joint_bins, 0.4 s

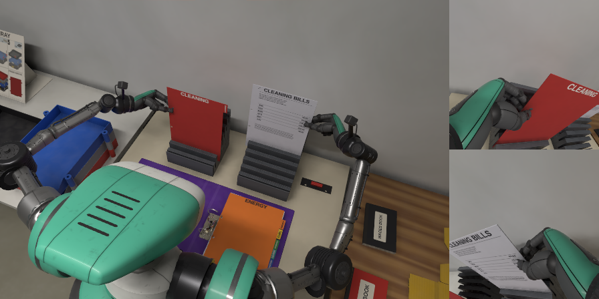R joints 63 42 -18 74 90 -63 35, 678 -254 311, 11 90 -42, 99 -13 -2, 0, tips 14 41 123, 22 52 125, 5 52 125, -10 43 56, -22 40 53. L joints 93 70 -87 91 139 -29 19, 623 226 248, 8 -90 -43, -99 -10 3, 0, tips 16 -42 123, 26 -52 125, 6 -52 124, -9 -41 57, -20 -37 56. Torso joints 202. Base. Camera -153 -252 1137, 59 20 -78, 35 -94 2

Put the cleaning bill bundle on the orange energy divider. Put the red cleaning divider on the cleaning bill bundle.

129 128 128 128 128 127 129 0 128 128 128 128 128 128 128 128 128 128 128 128 129 126 129 130 129 128 129 126 127 131 0 128 128 128 128 128 128 128 128 128 128 128 128 128 128 128 128 128 128 128
